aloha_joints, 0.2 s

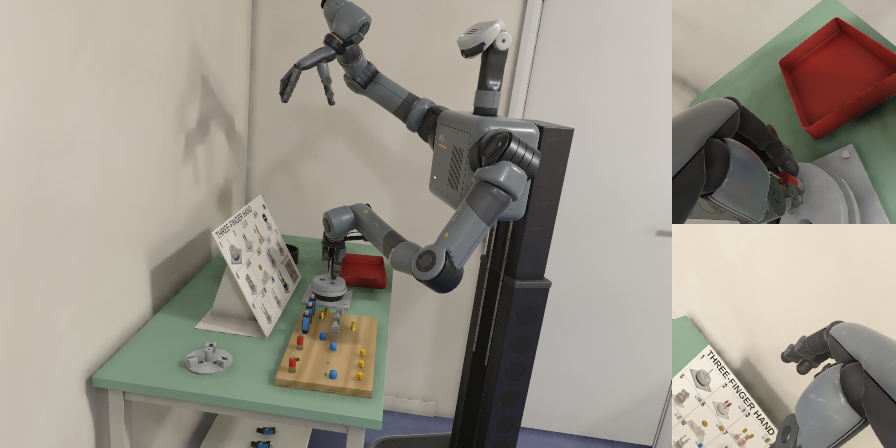R joints 102 65 -54 99 -95 98 -124, 500 -72 587, 0 0 -100, 100 0 0, 96, tips 17 -13 122, 29 106 123, 6 107 125, -18 107 121. L joints 29 15 -62 102 48 -63 -26, 374 -160 82, 0 -4 -100, 10 99 -4, 7, tips 17 -36 124, 25 -59 124, 6 -59 124, -14 -43 56. Torso joints 760. Base. Camera 692 1313 679, -20 -94 -29, -98 18 8
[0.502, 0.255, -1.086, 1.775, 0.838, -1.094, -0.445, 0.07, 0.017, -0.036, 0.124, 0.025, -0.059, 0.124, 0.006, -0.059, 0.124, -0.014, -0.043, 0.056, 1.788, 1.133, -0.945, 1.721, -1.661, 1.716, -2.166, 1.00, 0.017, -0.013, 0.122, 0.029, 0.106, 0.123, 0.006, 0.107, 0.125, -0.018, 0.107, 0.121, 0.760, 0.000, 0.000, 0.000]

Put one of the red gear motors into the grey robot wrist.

[0.502, 0.255, -1.086, 1.774, 0.838, -1.094, -0.445, 0.06, 0.017, -0.035, 0.124, 0.025, -0.060, 0.124, 0.006, -0.060, 0.124, -0.014, -0.043, 0.056, 1.788, 1.133, -0.945, 1.721, -1.661, 1.716, -2.166, 1.00, 0.017, -0.013, 0.122, 0.029, 0.106, 0.124, 0.006, 0.107, 0.125, -0.018, 0.107, 0.121, 0.760, 0.000, 0.000, 0.000]
